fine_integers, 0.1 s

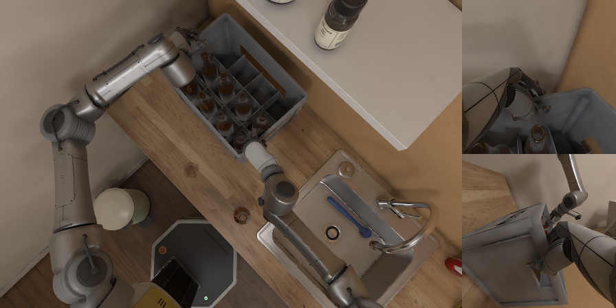R 655 200 254, 60 26 -76, -13 96 23, 5, tips 16 37 134, 24 57 136, 6 58 135, -12 59 132. L 749 587 261, 64 -3 -77, -4 -100 0, 1, tips 17 -39 134, 32 -58 135, 6 -54 135, -11 -52 132. Camera 472 137 1139, 10 11 -99, 71 -70 -1
65457,20037,25368,-693,24578,3420,450,1628,3695,13441,2411,5736,13567,562,5795,13548,-1170,5937,13153,74888,58671,26062,29402,-562,10594,100,1669,-3921,13397,3183,-5844,13480,622,-5439,13517,-1110,-5228,13154

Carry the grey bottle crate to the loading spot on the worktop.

60609,19210,26061,-239,24489,3315,0,2134,7523,11536,2044,3639,12560,536,4702,12887,-1169,5332,12952,71391,57438,27272,29269,-1225,10641,0,2092,-7545,11571,2086,-4004,12600,575,-4537,13004,-1111,-5263,13154
